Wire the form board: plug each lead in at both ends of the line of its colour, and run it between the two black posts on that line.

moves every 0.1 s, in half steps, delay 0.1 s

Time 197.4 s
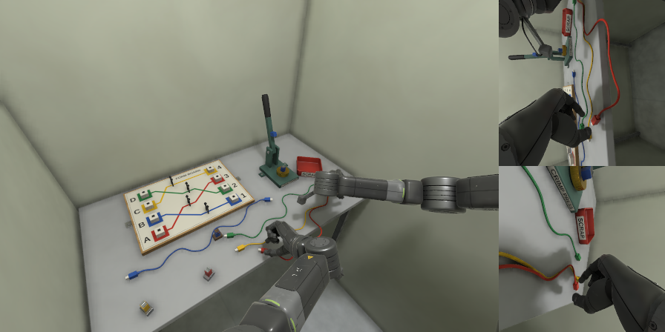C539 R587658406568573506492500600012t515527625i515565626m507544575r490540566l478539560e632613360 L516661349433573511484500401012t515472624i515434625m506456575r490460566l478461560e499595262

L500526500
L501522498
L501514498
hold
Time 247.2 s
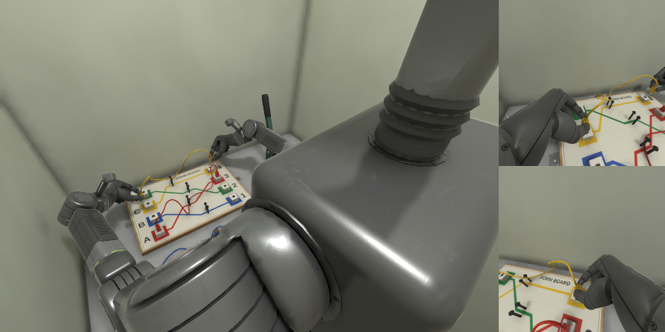C539 R462648447442571460448505585001t515535624i516558625m507545563r490543556l478542551e556612388 L407648391556570543557505418001t516464624i516441625m507455563r489457556l478458551e447615294

R495502493497500505500 L510504503504500496500
R498500495
R501498498
L501496498500500500500
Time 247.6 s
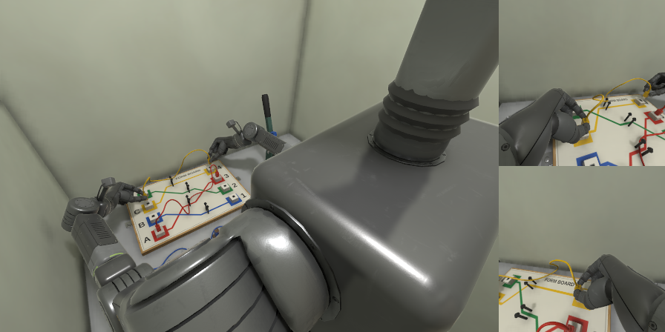C539 R461649446440569459448505585001t515535624i516558625m507545563r490543556l478542551e556613387 L408649391558568545557506418001t516464624i516441625m507455563r489457556l478458551e448615295

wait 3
L503498499
R503496499
hold
hold
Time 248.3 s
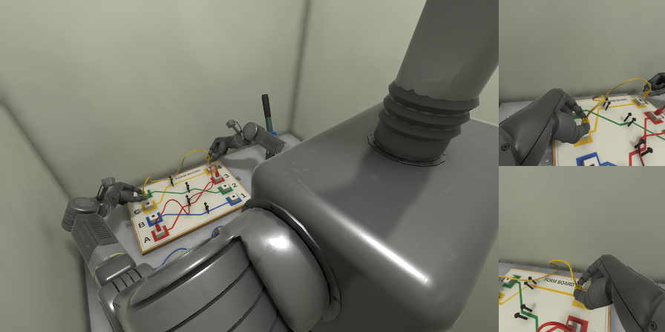C539 R461648446440569459448505585001t515535624i516558625m507545563r490543556l478542551e556613387 L408649391558568545557506418001t516464624i516441625m507455563r489457556l478458551e448615295

hold
R500504500502498505500t503514496 L500504500503502499500
R500510500503498508500 L499512502504504500500
R500514500502500505500 L501514503504502502500i502513496
R501512498 L503512499
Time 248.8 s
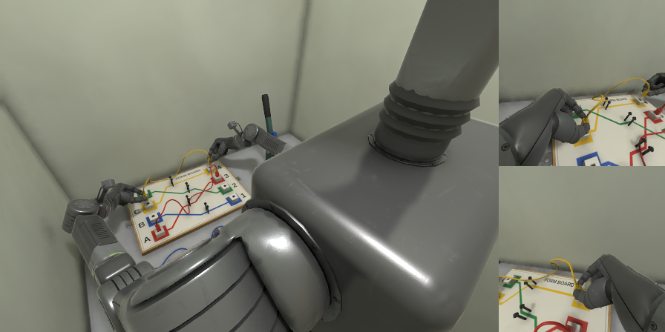C539 R461650446438567459447502585001t517535625i516558626m507545563r490543556l478542551e555613387 L408651392559567545555507417001t516464624i516441625m507455563r489457556l478458551e448614296

R501508498 L502510496
R502506496 L501506498
R501506498 L501504498
R501506498503500499500 L503506499499500502500
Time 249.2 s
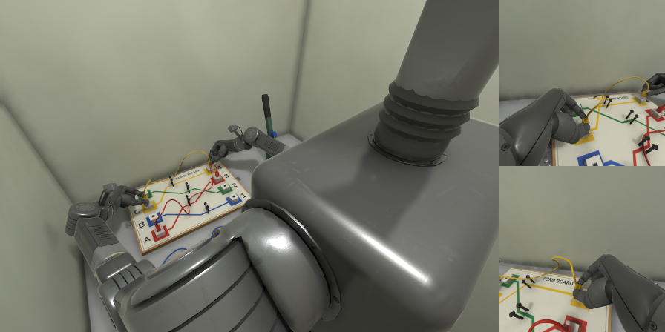C539 R461653446438567460447502585001t517536625i516558626m507545563r490543556l478542551e555613386 L408653392558567545555508417001t516464624i516442625m507455563r489457556l478458551e448614296

R499502497508500488500t500514495i503486495 L503504499492500512500
R497500496514498476500 L506502501485498521500
R497498496517498471500 L506500501479496528500
R497498496517500471500t498513496i501486495 L506500501479498528500
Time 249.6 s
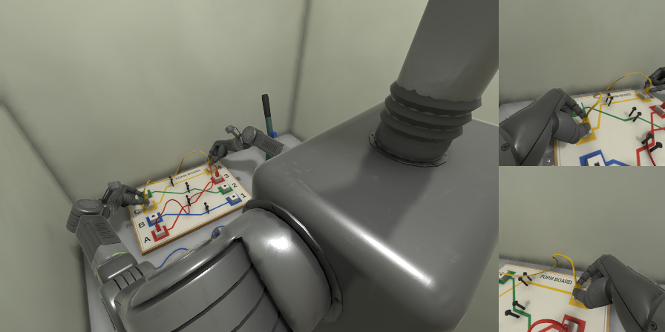C539 R460653446448578466447502584001t518536624i517558626m507545563r490543556l478542551e554612387 L408653392548578540556508417001t516464624i516442625m507455563r489457556l478458551e449616294

R497500496519500471500 L506502501481498529500
R497500496519500471500 L506502501481498529500
R500502496518500469500 L507502499479498528500t499488497
R500502496518500469500 L506502501479496529500
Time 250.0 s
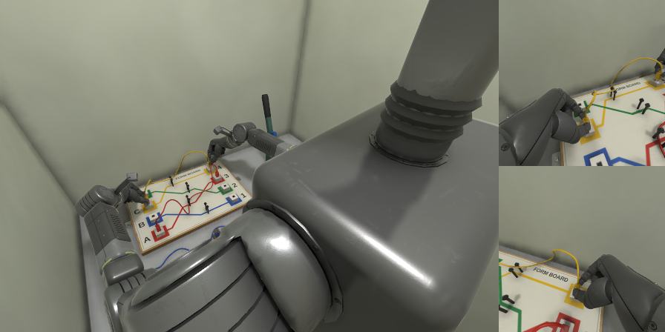C539 R460652446463590476447501585001t518536625i516558626m507545563r490543556l478542551e551610388 L408653392532590530555508417001t517464624i516441625m507455563r489457556l478458551e450617293

R499502497518500469500 L506502501480496530500
R499504497518500469500 L507504499481498529500
R499504497520500470500 L504504500479498528500e496496503
R502506496518502473500 L503506499482494527500e489494499
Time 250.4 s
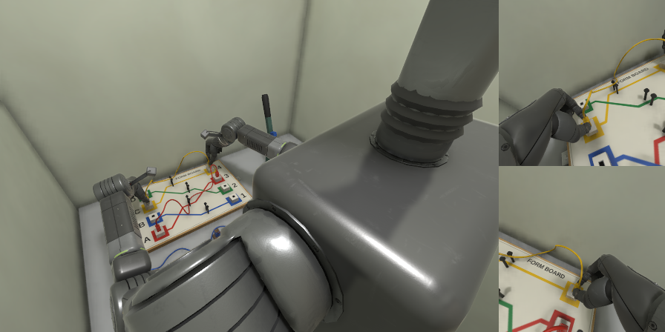C539 R460652446484598488447502585001t518536624i516558626m507545563r490543556l478542551e546607388 L409653392512598518555508417001t517464625i516441625m507455563r489457556l478458551e450617294

R508510497513514488500t497513496 L501508494494484517500
R513512497507526504500 L499512488507474504500t497488496
R513512496506528505500 L501514489508472502500e519518485
R510514498504522500500 L502514492502478505500e504506488
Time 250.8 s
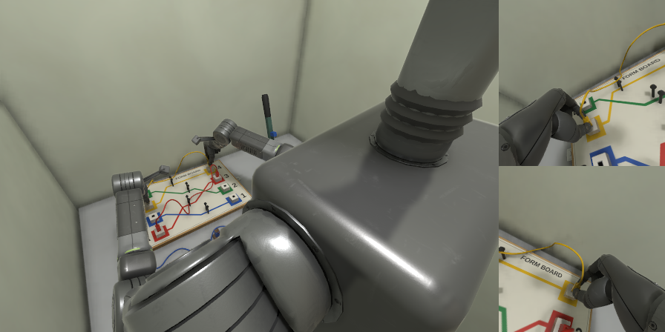C539 R460652445487599498458496590000t517536624i516559626m507545563r490543556l478542551e545609385 L409653392502598518565513425001t516464624i516441625m507455563r489457556l478458551e453619292

R505514503500496491500 L499514497491504504500
R502514505495470484500 L496514500484530501500
R501514507495458484500 L495514502484544501500
R504514506496456487500t497513496i503485495 L494514499487544500500
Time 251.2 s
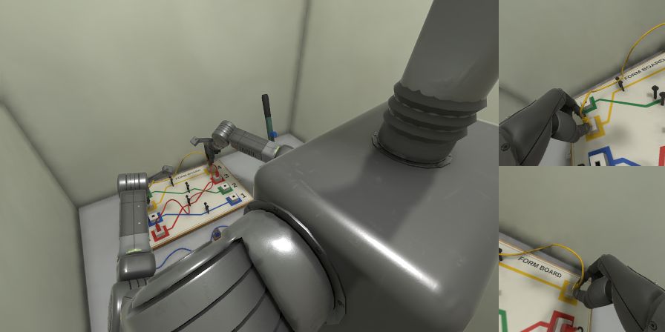C539 R459652445492600496450499586001t518536625i516558626m507545563r490543556l478542551e544606388 L409653392501599513558510419001t515464624i516441625m507455563r489457556l478458551e447615293

R509514504497464496500 L494514495496536500500
R512516504500480504500t495512496 L496514491505520498500
R513516500504512504500 L498514490506488501500
R513516497506536501500 L500514491503464504500
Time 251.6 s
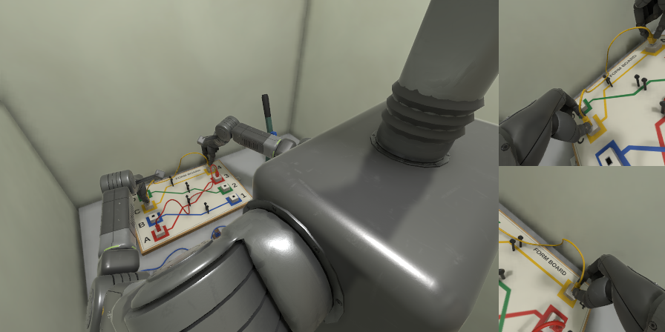C539 R459652445492600496436498577000t518536625i517559626m507545563r490543556l478542551e546606389 L409653392503599514544511411001t517463624i516441625m507455563r489457556l478458551e445614291

R510516498504530497500 L503514495500470504500
L500514496
R508516502499504497500
hold
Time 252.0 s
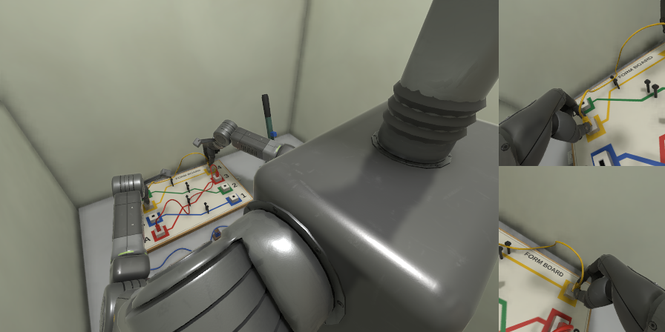C539 R459652445491600499447496585000t516536624i517559626m507545563r490543556l478542551e545608386 L409653392499599515555513418001t516463624i516441625m507455563r489457556l478458551e448616291

hold
R504504500
R501494498
R500490500
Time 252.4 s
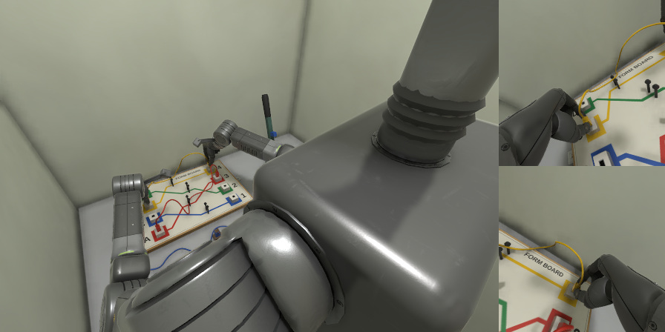C539 R459652445491600498447497585001t515536624i517559626m507545563r490543556l478542551e545608386 L409653392499599515555513418001t516463624i516441625m507455563r489457556l478458551e448616291

R502486501
Rt503513496
R500494500
hold
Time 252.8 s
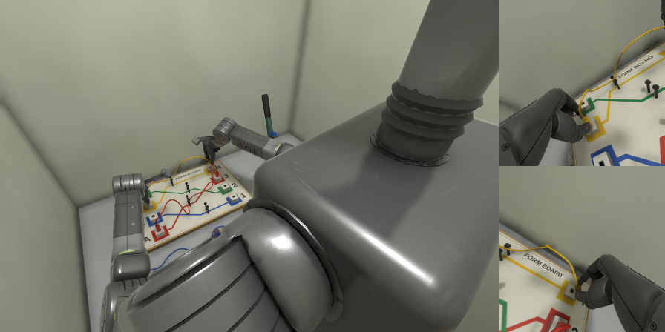C539 R460650445492600498447497585001t512536624i517558626m507545563r490543556l478542551e545608387 L409653392499599515555513418001t516463624i516441625m507455563r489457556l478458551e448616291

hold
Rt504513496i501486495
Lt498490497i502514495
R498500499
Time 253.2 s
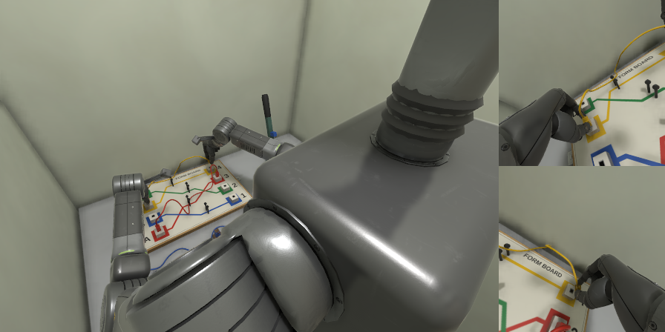C539 R459650445492600498447497585001t514535625i516558626m507545563r490543556l478542551e545607387 L409653392499599515555513418001t516463624i516441625m507455563r489457556l478458551e448616291

hold
hold
R499498497
Rt503514495
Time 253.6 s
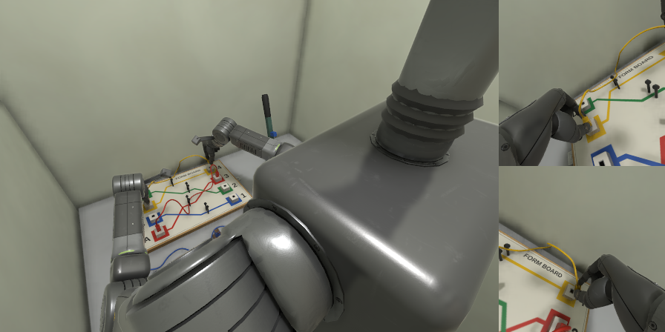C539 R459650445492600498447497585001t514535625i516558626m507545563r490543556l478542551e545607387 L409653392499599515555513418001t516464624i516441625m507455563r489457556l478458551e448616291

hold
R500498500497500505500
R502496501491504513500
R505496503485506521500
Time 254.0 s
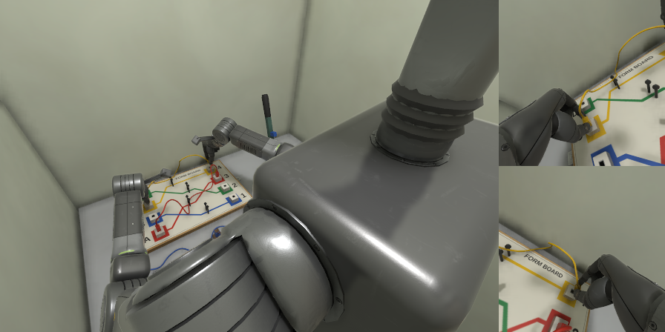C539 R459650445489599497448497585001t515535624i516558626m507545563r490543556l478542551e546608387 L409653392499599515555513418001t516464624i516441625m507455563r489457556l478458551e448616291

R505494503482506527500
R506494501483508529500e531514505
R508494502482508531500e539512511
R508496502481508529500e534510508
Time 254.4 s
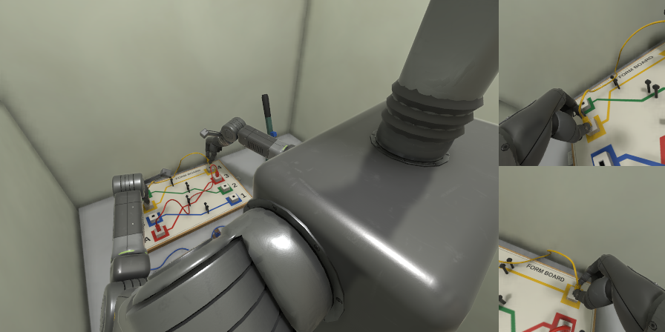C539 R460649445469594485453498588001t515535624i516558626m507545563r490543556l478542551e553611387 L409653392499599515555513418001t516464624i516441625m507455563r489457556l478458551e448616291

R505496503481508529500e527508505
R504496502484506523500
R504498500488504519500e521504506
R501498498494504513500
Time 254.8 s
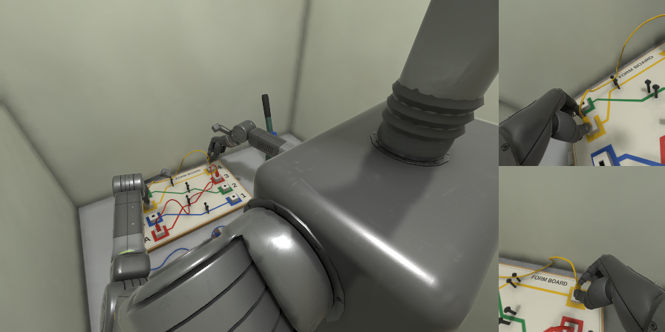C539 R460648445449583475458501591001t515535624i516558626m507545563r490543556l478542551e558612388 L409653392499599515555513418001t516464624i516441625m507455563r489457556l478458551e448616291

R500498500497502505500
hold
hold
hold
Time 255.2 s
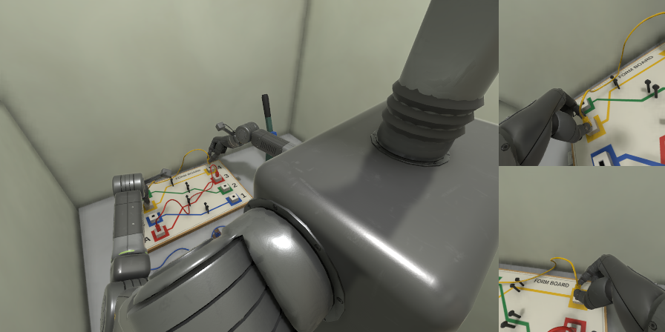C539 R460648446447581475459501591001t515535624i516558626m507545563r490543556l478542551e559613388 L409653392499599515555513418001t516464624i516441625m507455563r489457556l478458551e448616291

R501506498505494503500
R503512499509490504500
R503516499507494504500
R501512498
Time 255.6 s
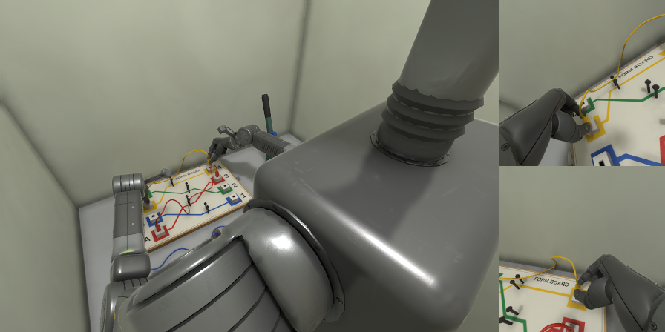C539 R460651446446581476455496589001t515535624i516558626m507545563r490543556l478542551e560613388 L409653392499599515555513418001t516464624i516441625m507455563r489457556l478458551e448616291

R499510497
R498506499
R498506499
R498506499501500498500
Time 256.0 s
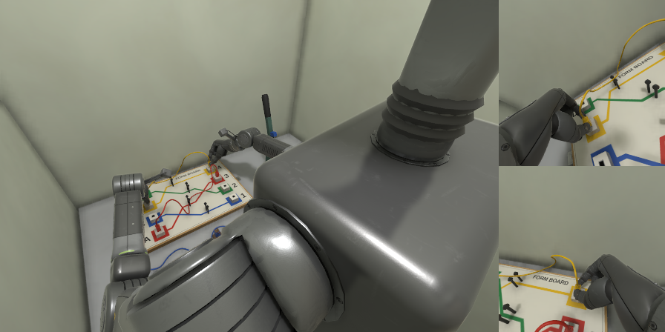C539 R460652446446581476455496589001t516536624i516558626m507545563r490543556l478542551e560613388 L409653392499599515555513418001t516464624i516441625m507455563r489457556l478458551e448616291

R497504496505500489500
R497502496511500479500
R496502496512500472500
R496502496513502470500
